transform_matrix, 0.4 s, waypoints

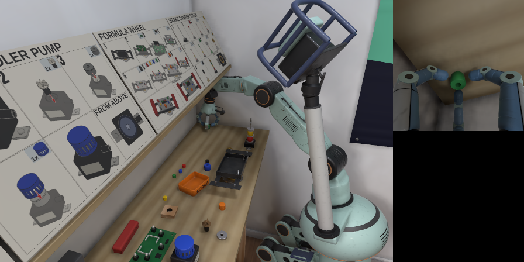R 647 -32 12, 8 6 -100, 45 89 9, 42, tips 0 -29 133, 25 14 132, -25 14 132. Base. Camera -281 1093 691, 60 -67 -43, -76 -65 -4
matrix: -0.892 0.445 0.081 0.647 0.450 0.891 0.057 -0.032 -0.047 0.087 -0.995 0.012; gripper: 0.042; thumb: 0.000 -0.029 0.133; index: 0.025 0.014 0.132; middle: -0.025 0.014 0.132
base: 0.000 0.000 0.000

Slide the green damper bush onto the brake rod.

matrix: -0.894 0.449 0.005 0.647 0.449 0.894 0.007 -0.033 -0.001 0.009 -1.000 0.007; thumb: 0.000 -0.029 0.132; index: 0.025 0.015 0.132; middle: -0.025 0.015 0.132
